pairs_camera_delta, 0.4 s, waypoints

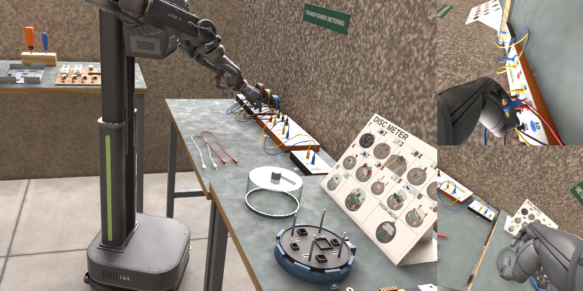R 32 -174 1340, -8 91 40, 100 7 5, 12, tips 14 22 91, 14 57 92, 5 37 62, -8 34 55, -18 33 50. L 187 -183 1997, 46 59 66, -63 -31 71, 2, tips 15 -28 90, 15 -47 91, 6 -38 53, -9 -36 48, -18 -35 43. Base. Camera 731, 8 -91 -40

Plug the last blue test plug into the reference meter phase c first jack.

R: position x=+0 y=+0 z=+0 grip=-1 thumb thumb_x=+0 thumb_y=-1 thumb_z=+0 index index_x=+1 index_y=+0 index_z=+0 middle middle_x=+0 middle_y=+0 middle_z=+0 ring ring_x=+0 ring_y=+0 ring_z=+0 little little_x=+0 little_y=+0 little_z=+0 | L: position x=+44 y=-22 z=+27 rotation rx=+9.0 ry=+20.1 rz=-11.1 grip=-2 thumb thumb_x=+1 thumb_y=-8 thumb_z=-4 index index_x=+1 index_y=+8 index_z=-4 middle middle_x=+0 middle_y=+0 middle_z=+0 ring ring_x=+0 ring_y=+1 ring_z=+1 little little_x=+0 little_y=+0 little_z=+0 | base forward=+0 left=+0 turn_left=+0.0
